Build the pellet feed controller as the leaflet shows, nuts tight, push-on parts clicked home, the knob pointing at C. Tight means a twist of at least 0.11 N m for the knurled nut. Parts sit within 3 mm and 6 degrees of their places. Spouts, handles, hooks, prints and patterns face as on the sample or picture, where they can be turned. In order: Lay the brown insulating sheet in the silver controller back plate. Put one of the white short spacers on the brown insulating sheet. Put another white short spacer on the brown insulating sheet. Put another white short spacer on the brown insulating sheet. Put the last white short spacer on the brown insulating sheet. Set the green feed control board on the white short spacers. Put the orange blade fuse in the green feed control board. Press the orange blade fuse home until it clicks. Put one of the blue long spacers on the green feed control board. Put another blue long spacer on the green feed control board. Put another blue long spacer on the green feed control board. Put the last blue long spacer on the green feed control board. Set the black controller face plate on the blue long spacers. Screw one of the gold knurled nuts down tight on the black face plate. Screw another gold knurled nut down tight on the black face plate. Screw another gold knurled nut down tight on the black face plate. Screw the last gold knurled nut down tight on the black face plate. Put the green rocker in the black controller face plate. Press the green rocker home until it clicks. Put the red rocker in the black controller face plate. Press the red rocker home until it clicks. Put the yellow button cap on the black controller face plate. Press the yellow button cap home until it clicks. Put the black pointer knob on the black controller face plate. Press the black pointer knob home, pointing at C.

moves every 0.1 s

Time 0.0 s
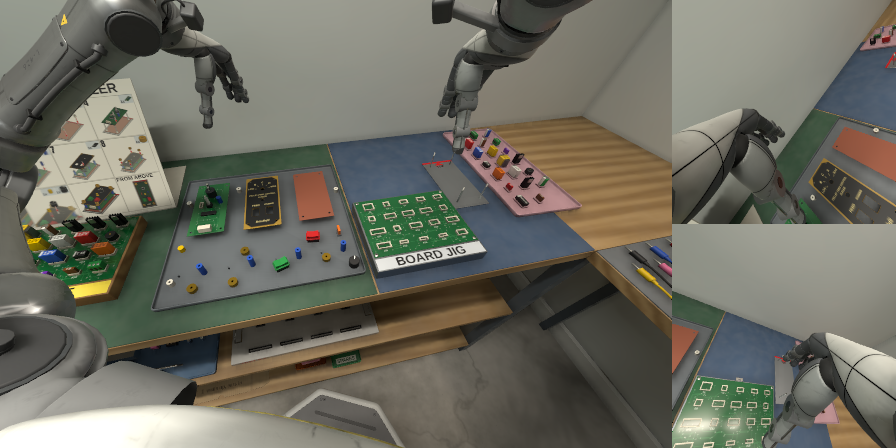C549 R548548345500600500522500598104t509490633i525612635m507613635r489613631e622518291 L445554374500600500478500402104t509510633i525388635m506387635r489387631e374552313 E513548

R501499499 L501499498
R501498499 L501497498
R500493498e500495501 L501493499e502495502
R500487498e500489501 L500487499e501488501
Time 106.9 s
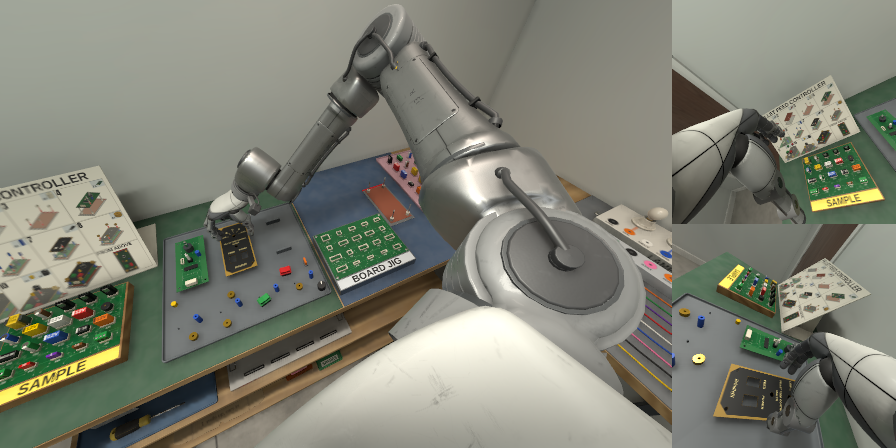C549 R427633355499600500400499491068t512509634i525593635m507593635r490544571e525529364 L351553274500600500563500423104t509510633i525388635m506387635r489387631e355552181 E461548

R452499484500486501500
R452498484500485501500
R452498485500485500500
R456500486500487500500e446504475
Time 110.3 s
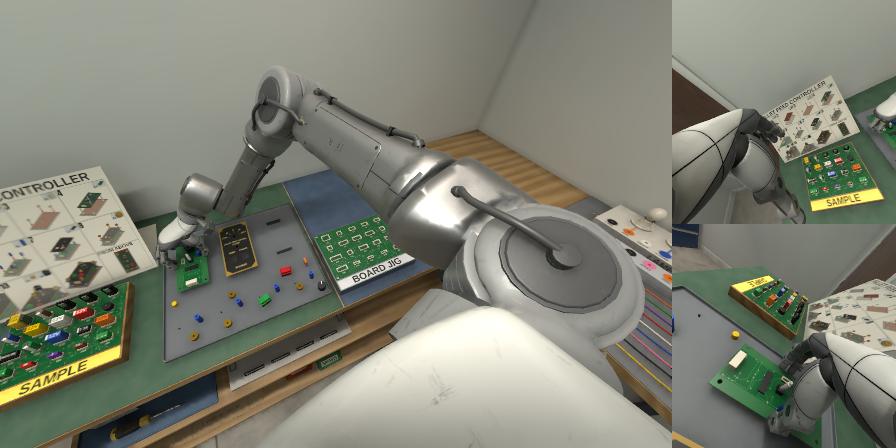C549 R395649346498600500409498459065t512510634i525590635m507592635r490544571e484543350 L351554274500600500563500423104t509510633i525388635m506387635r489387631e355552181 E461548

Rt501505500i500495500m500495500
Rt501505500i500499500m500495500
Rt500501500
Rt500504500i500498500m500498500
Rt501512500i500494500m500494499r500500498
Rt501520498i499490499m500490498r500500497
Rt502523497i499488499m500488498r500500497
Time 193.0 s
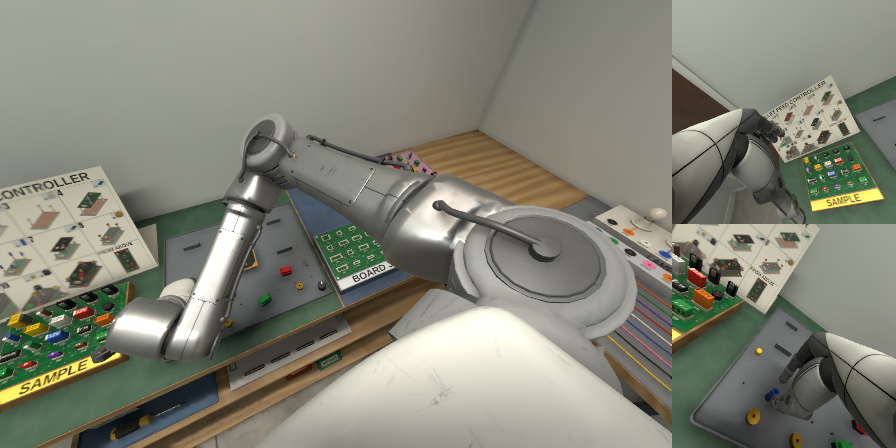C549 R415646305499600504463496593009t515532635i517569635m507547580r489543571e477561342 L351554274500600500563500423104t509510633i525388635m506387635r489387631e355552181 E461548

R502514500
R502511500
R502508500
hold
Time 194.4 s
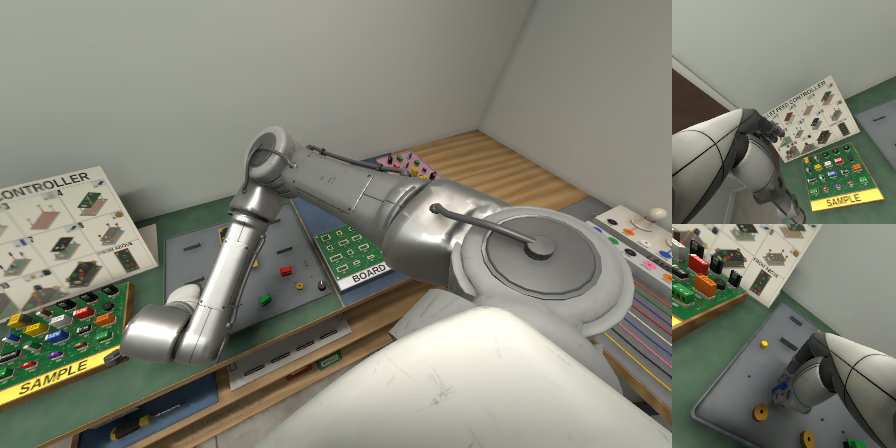C549 R415651305499600504463496593001t516538635i517564636m507547580r489543571e477565341 L351554274500600500563500423104t509510633i525388635m506387635r489387631e355552181 E461548

Rt501506498i501496499
Rt501511498i501494498m500500497r500500497
Rt501511498
Rt501509498m500500496r500500497
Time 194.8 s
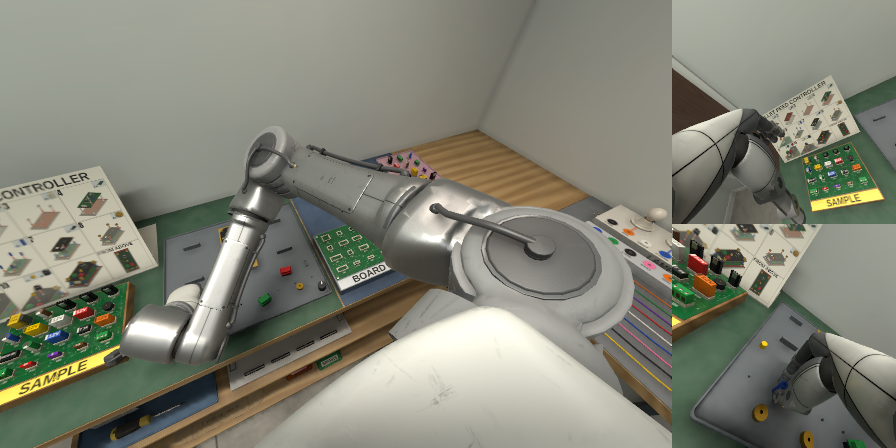C549 R415651305499600504463496593000t517539635i517563636m507547578r489543569e477565341 L351554274500600500563500423104t509510633i525388635m506387635r489387631e355552181 E461548

Rt501508498m500500497r500500497
Rt501507498i501493498m500500497r500500497
Rt501508498m500500497r500500497
R502495500t501508498m500500497r500501497
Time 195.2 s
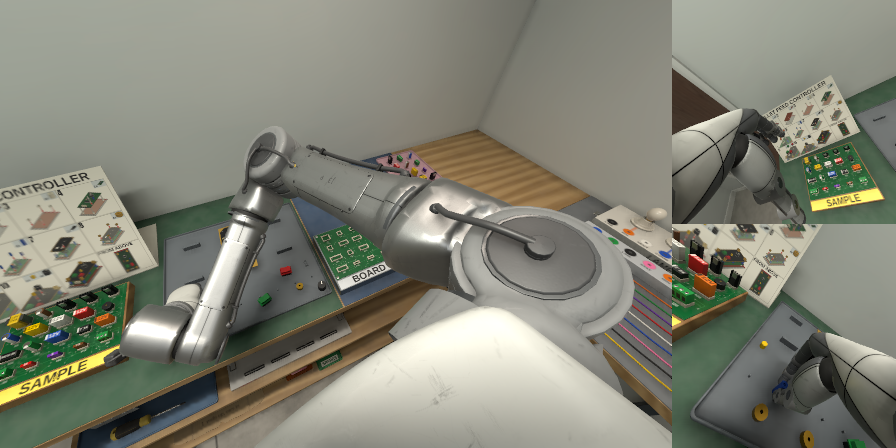C549 R415651305499600504463496593000t517539635i517563636m507547574r489543566e477565341 L351554274500600500563500423104t509510633i525388635m506387635r489387631e355552181 E461548

R502489500e499491501
R501482500t501508498m500500497r500501498e499486502
R502475500e500482504
R504466504t501507498m500501498r500501499
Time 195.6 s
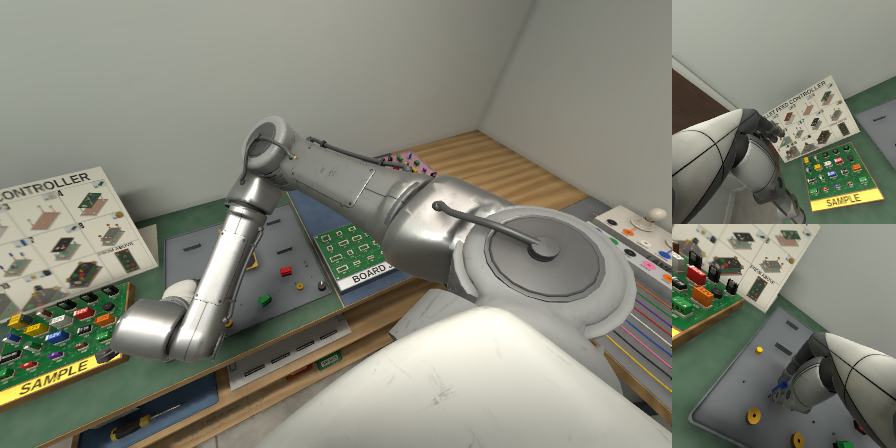C549 R416645305499600504463496593000t517539635i517563636m507547571r489544563e477559343 L351554274500600500563500423104t509510633i525388635m506387635r489387631e355552181 E461548

R508461511
R517470524
R525484536e532481525
R529493542e538486526
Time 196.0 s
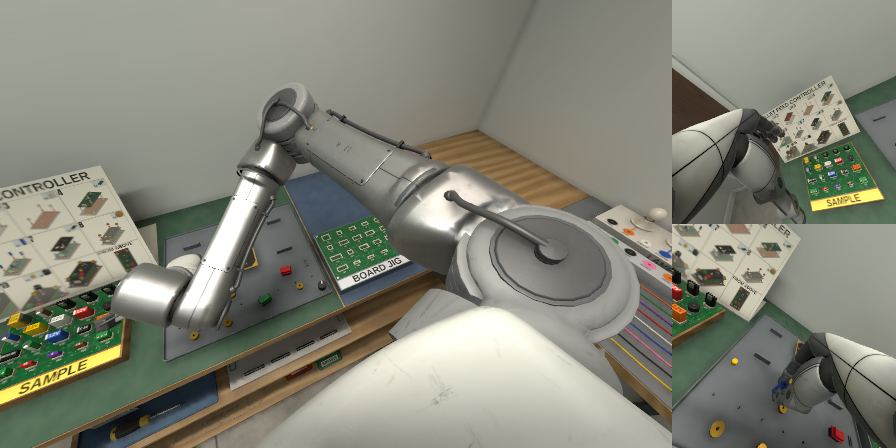C549 R422632315498600504463496593000t517539635i517563636m507548570r489545562e487549351 L351554274500600500563500423104t509510633i525388635m506387635r489387631e355552182 E461548

R529498544e541490525
R530500543500499500500e544492522
R531499542e546491521
R533499541e546491517
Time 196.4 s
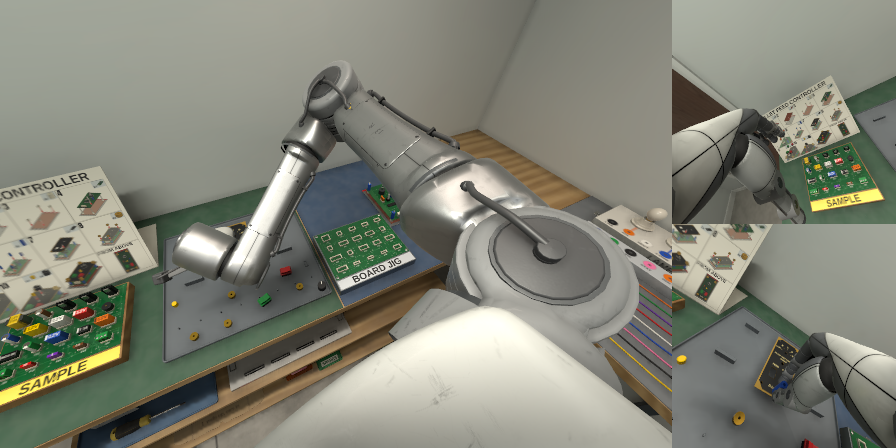C549 R434632333498600504462496592000t517539635i517563636m507548570r489545562e506545361 L351554274500600500563500423104t509510633i525388635m506387635r489387631e355552181 E461548

R536500539e548493515
R537499538e549493512
R537500538e549493509
R538500537500499500500e550492506
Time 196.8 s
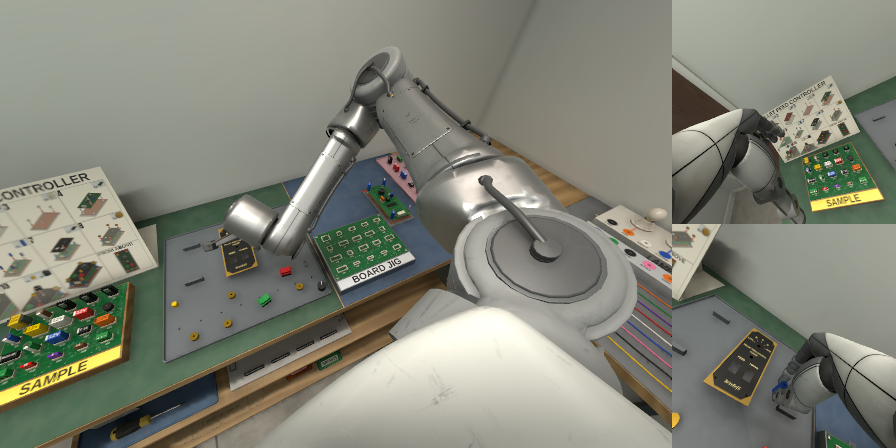C549 R449632350498600504462496592000t517539635i517563636m507548570r489545562e527542366 L351554274500600500563500423104t509510633i525388635m506387635r489387631e355552181 E461548

R539499535e550491503
R540499534e549492500
R541499532e548493497
R542499530e549492495
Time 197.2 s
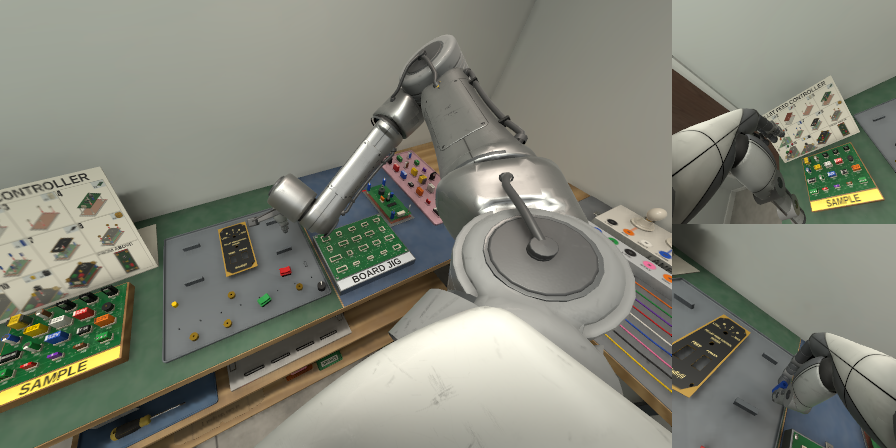C549 R465632365499600503461496592000t517539635i517563636m507548570r489545562e549538367 L351554274500600500563500423104t509510633i525388635m506387635r489387631e355552181 E461548

R544500528500499500500e549492492
R545499527e549492489
R546499526e546494486
R547500524e545494484
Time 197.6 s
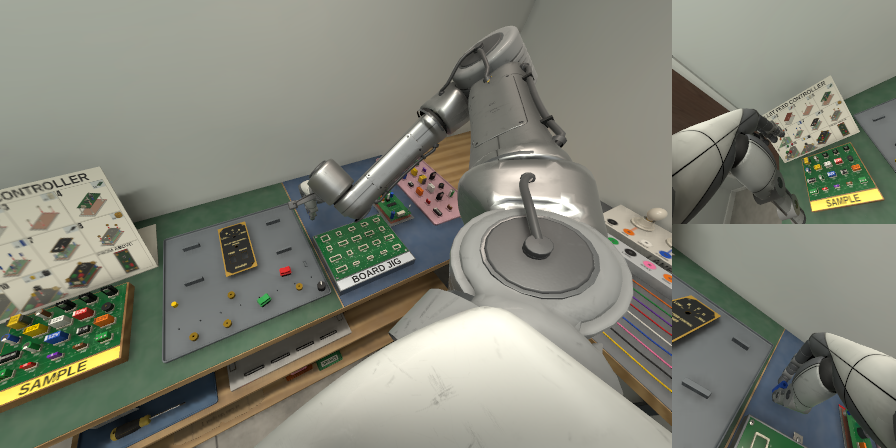C549 R484632377499600503460496592000t517539635i517563636m507548570r489545562e570534362 L351554274500600500563500423104t509510633i525388635m506387635r489387631e355552181 E461548

R547499521e542493482
R548499519501499500500e538491481
R549500517e538491479
R550499516e536492477
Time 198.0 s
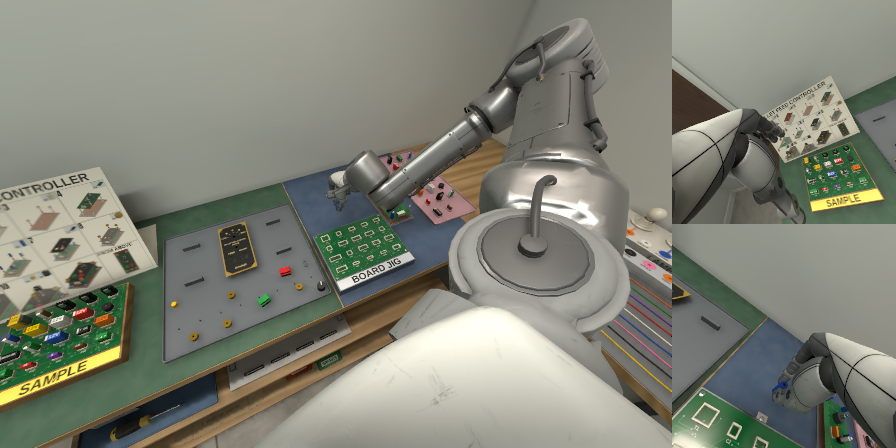C549 R505632386498600504459496591000t517539635i517563636m507548570r489545562e588531353 L351554274500600500563500423104t509510633i525388635m506387635r489387631e355552181 E461548

R550499515e534492476
R550499514e530492476
R550499512500499500500e527492476
R551500510
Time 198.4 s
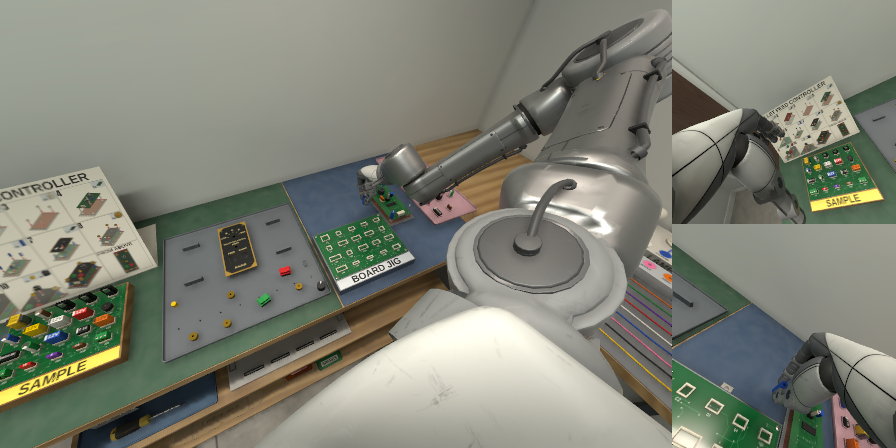C549 R526632392498600504459496591000t517539635i517563636m507548570r489545562e602527342 L351554274500600500563500423104t509510633i525388635m506387635r489387631e354552181 E461548

R551499508
R551499506
R551499505
R548499505
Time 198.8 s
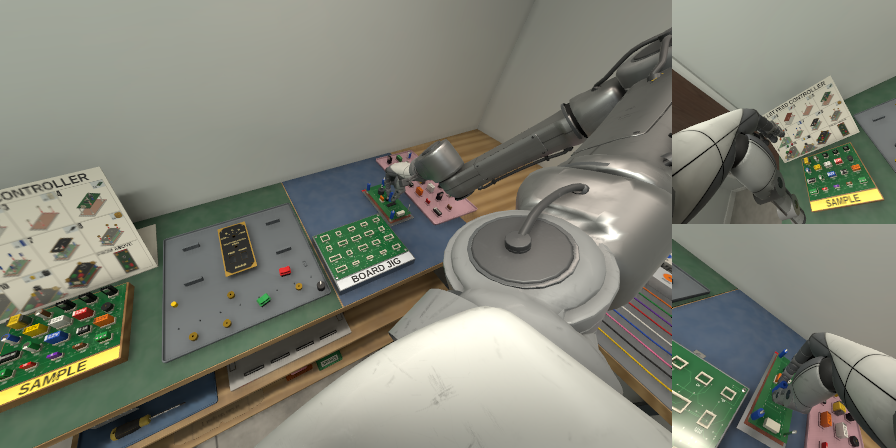C549 R548632396498600504458496591000t517539635i517563636m507548570r489545562e612524331 L350554274500600500563500423104t509510633i525388635m506387635r489387631e354552181 E461548

R542500505500499501500
R531505503
R521510501
R511508500
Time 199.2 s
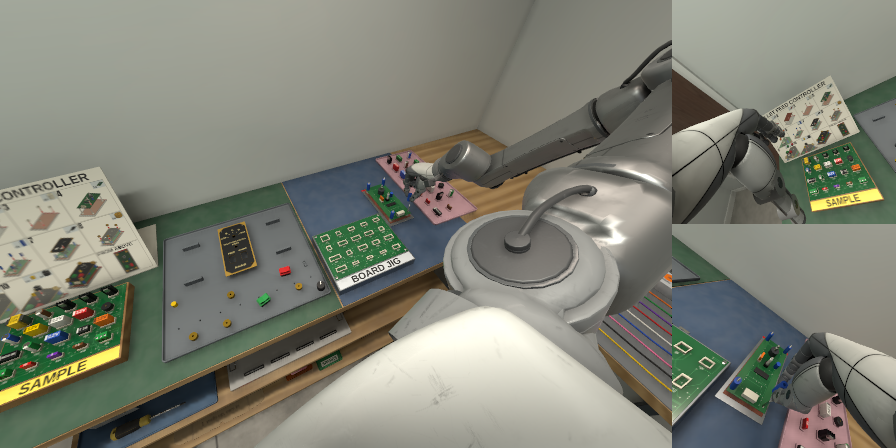C549 R562634398497600504458495590000t517539635i517563636m507548570r489545562e614523327 L350554275500600500563500423104t509510633i525388635m506387635r489387631e354552181 E461548

hold
hold
hold
R501499499500500499500
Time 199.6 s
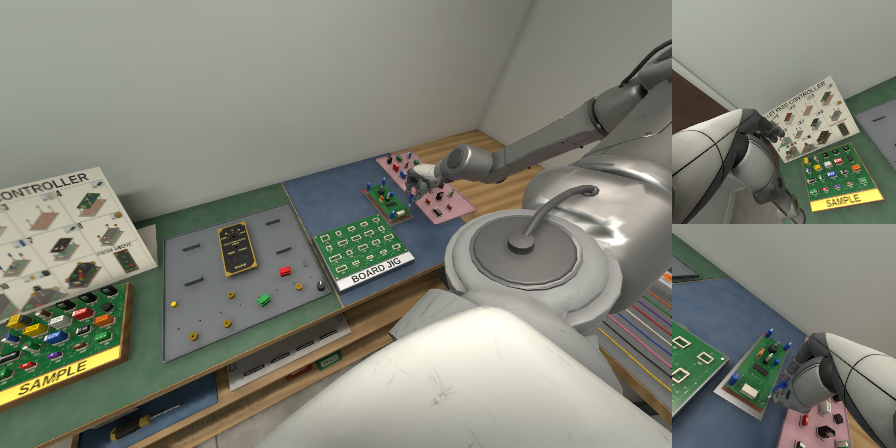C549 R563635397498600504458495590000t517539635i517563636m507548570r489545562e614523328 L350554274500600500563500423104t509510633i525388635m506387635r489387631e354552181 E461548

hold
R500501498
R500504497
R501506497
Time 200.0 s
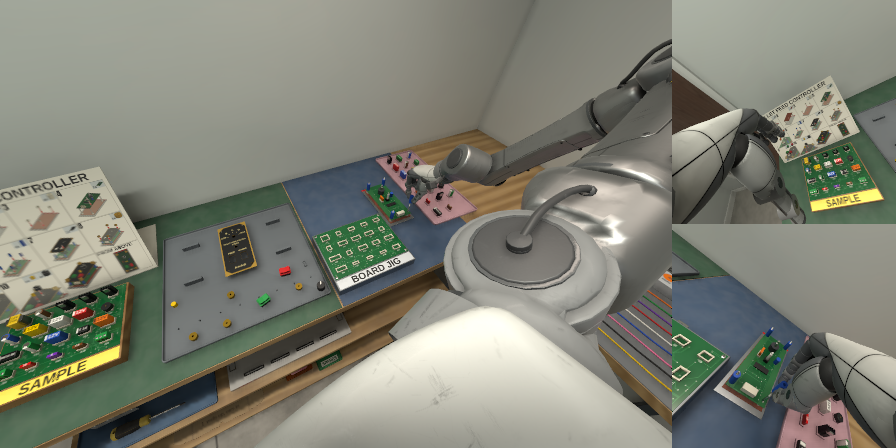C549 R563636397498600504458496590000t517539635i517563636m507548570r489545562e613523328 L350554274500600500563500423104t509510633i525388635m506387635r489387631e354552181 E461548

R501505498
R501503499
R501502499
R500501499
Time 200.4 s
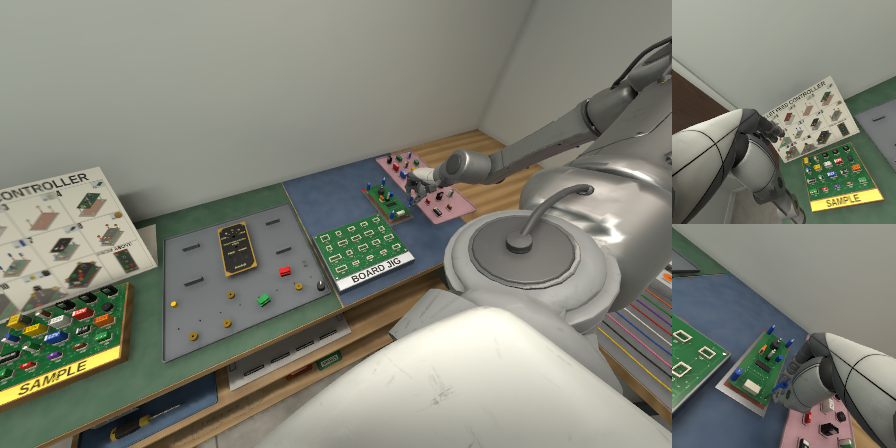C549 R563638397498600504458496590000t517539635i517563636m507548570r489545562e613524329 L350554274500600500563500423104t509510633i525388635m506387635r489387631e354552181 E461548

R499501500
hold
R501501499
hold
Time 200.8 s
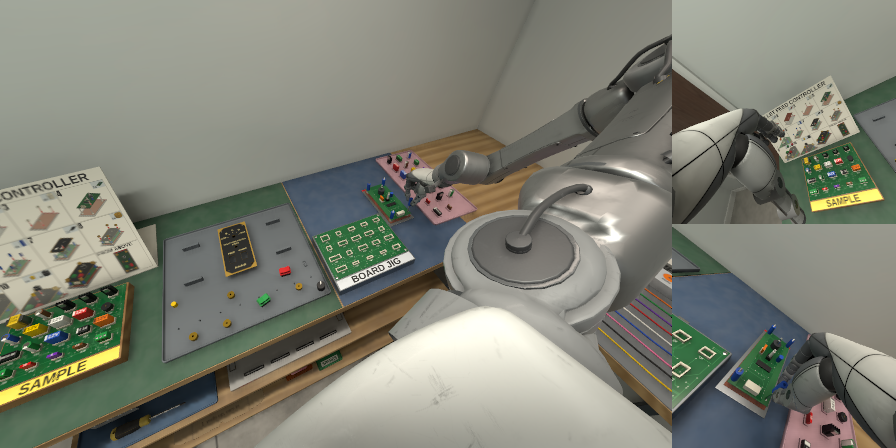C549 R563639397498600504458496590000t517539635i517563636m507548570r489545562e612524330 L350554274500600500563500423104t509510633i525388635m506387635r489387631e354552181 E461548

hold
R500499499
hold
hold
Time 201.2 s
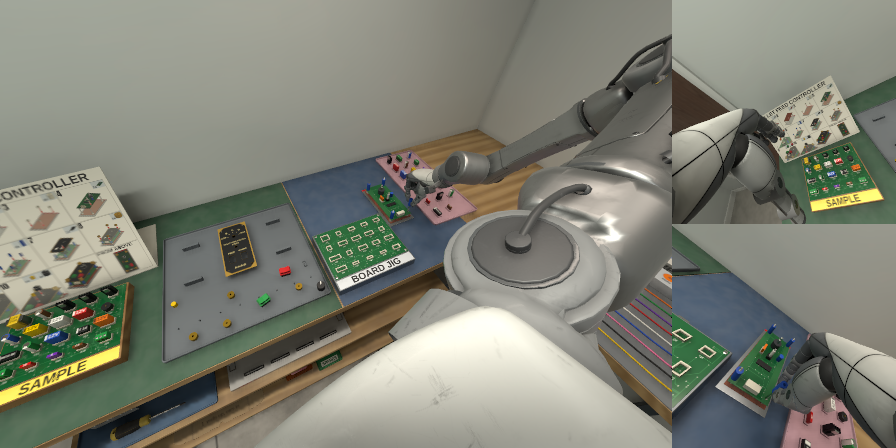C549 R563639397498600504458496590000t517539635i517563636m507548570r489545562e612524330 L350554274500600500563500423104t509510633i525388635m506387635r489387631e354552181 E461548

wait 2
R500499498
hold
R500499498
hold
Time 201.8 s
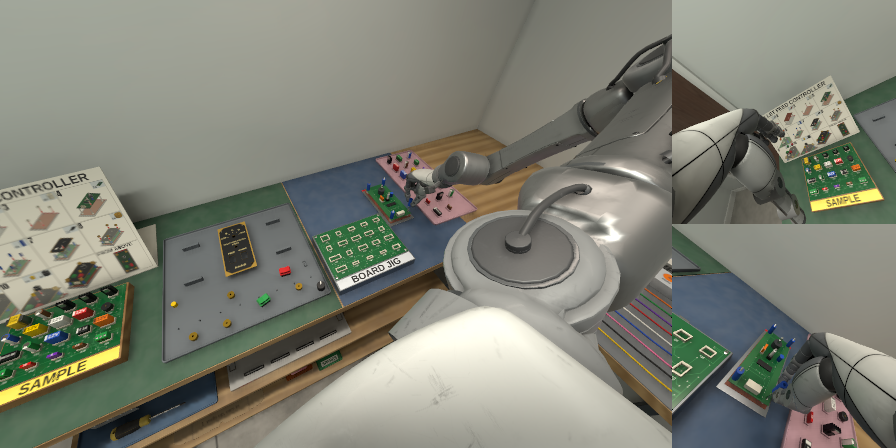C549 R563639397498600504458496590000t517539635i517563636m507548570r489545562e612524330 L350554274500600500563500423104t509510633i525388635m506387635r489387631e354552181 E461548

hold
R500505499
R500512499
R500514499
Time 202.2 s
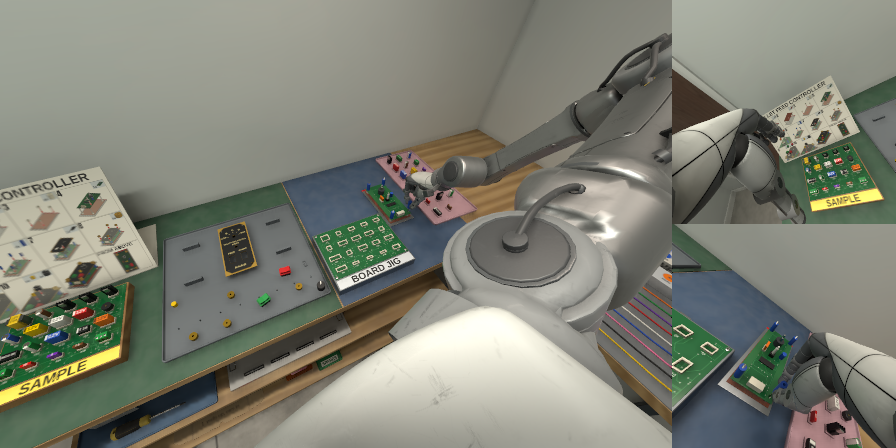C549 R563643397498600504458496590000t517539635i517563636m507548570r489545562e611525332 L350554275500600500563500423104t509510633i525388635m506387635r489387631e354552181 E461548

R500513499
R500510499
R500507498
R500504498
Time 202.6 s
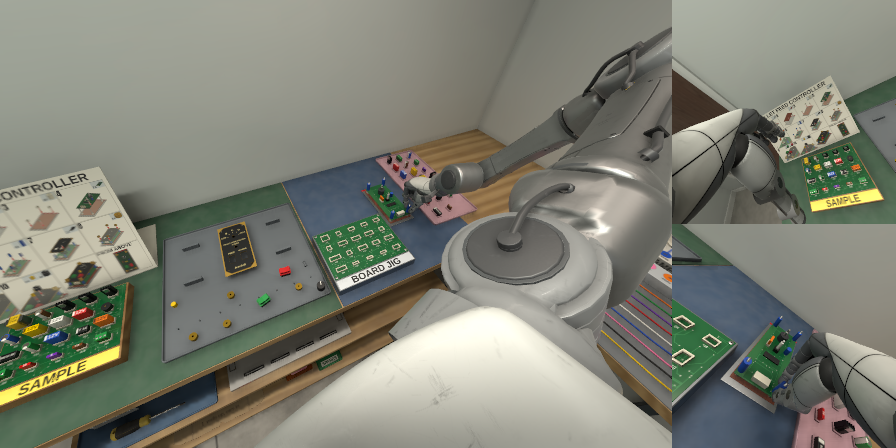C549 R563647397498600504458496590000t517539635i517563636m507548570r489545562e609527335 L350554274500600500563500423104t509510633i525388635m506387635r489387631e354552181 E461548

hold
R500499499
hold
Rt500505499i501494498
Rt500502499i500498499
Rt500499500i500501500
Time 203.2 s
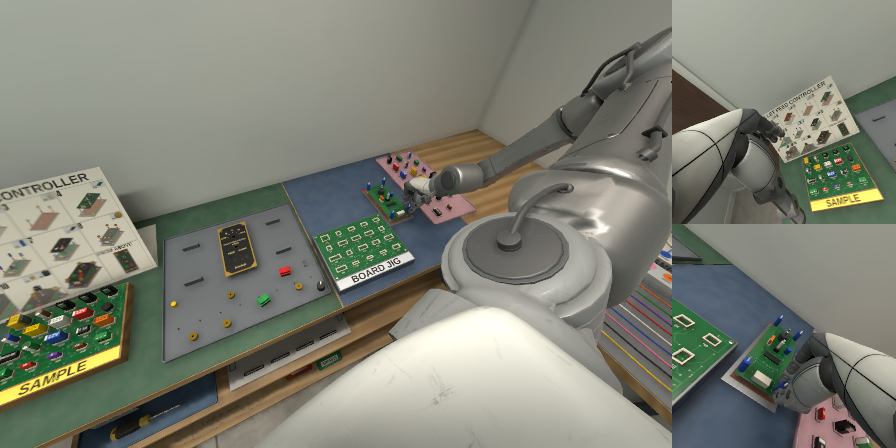C549 R563647397498600504458496590001t517539635i517563636m507548570r489545562e608528336 L350554274500600500563500423104t509510633i525388635m506387635r489387631e354552181 E461548

hold
Rt500499500i500501500
Rt500499500i500501500
Rt499497500i499503500
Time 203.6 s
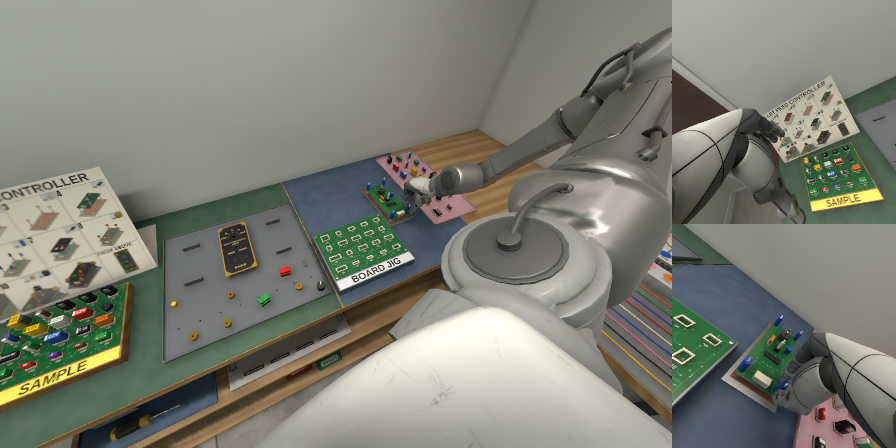C549 R563647397498600504458496590003t516537635i517565636m507548570r489545562e608528336 L350554274500600500563500423104t509510633i525388635m506387635r489387631e354552181 E461548

Rt499494500i499506500m500500502r500499503
Ri499505500m500499505r500499505
Ri500502500m500500505r500499506
Rm500501504r500499505
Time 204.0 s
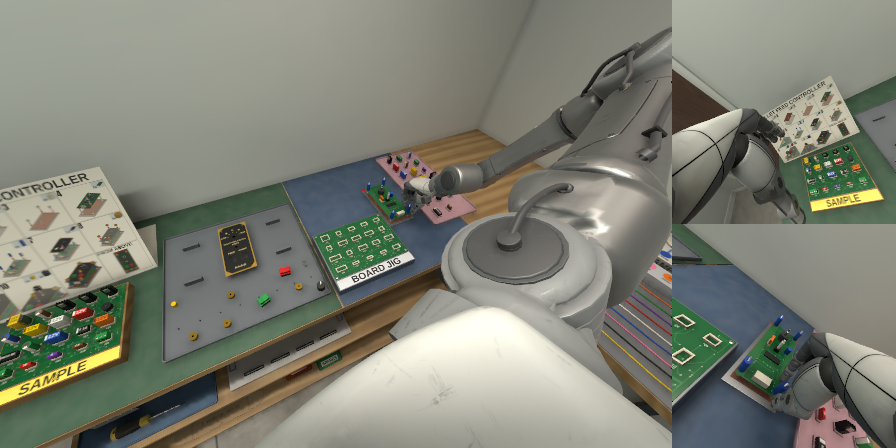C549 R563647397498600504458496590011t515532635i516570636m507547574r489544567e608528336 L350554274500600500563500423104t509510633i525388635m506387635r489387631e354552181 E461548

Rt500500499m500501504r500499504
R500498499m500500502
R500494499m500500502
R500488499m500500502
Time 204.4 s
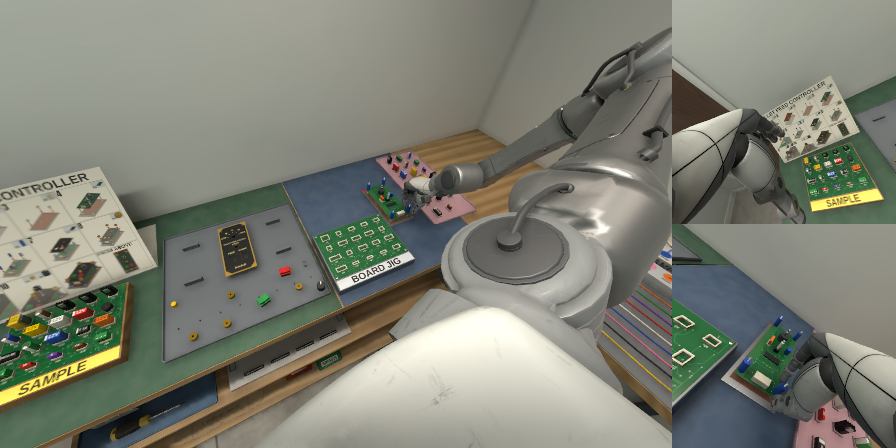C549 R563646397498600504458496590011t515532634i517570636m507548577r489543571e609527335 L350554274500600500563500423104t509510633i525388635m506387635r489387631e354552181 E461548

R501482498
R500477498m499499501
R500473499m499499501
R500474499
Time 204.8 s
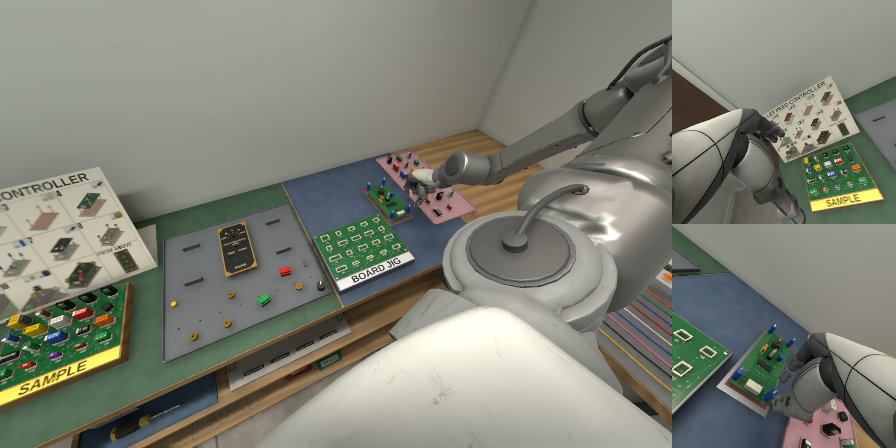C549 R563637397499600504458496590010t515532634i517569636m507547579r489543571e613524329 L350554274500600500563500423104t509510633i525388635m506387635r489387631e354552181 E461548

R500484498
R500494498500500500500
hold
hold
